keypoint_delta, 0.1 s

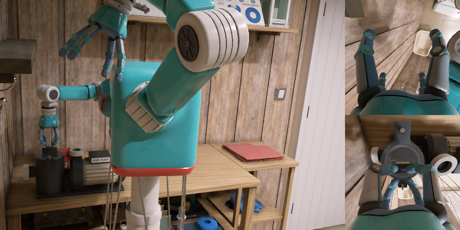R -492 485 1364, 0 100 0, 90 0 -43, 27, tips 0 -22 120, 20 0 120, 0 18 119, -20 0 119. L -171 76 727, -37 91 -22, 26 32 91, 126, tips 0 73 123, 73 0 123, 0 -73 123, -73 0 123. Base. Camera 709, 2 23 97, 100 -6 0

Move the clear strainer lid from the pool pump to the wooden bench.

R500519500507500497492500504t500501500i498500500m500499500r502500500 L500500500
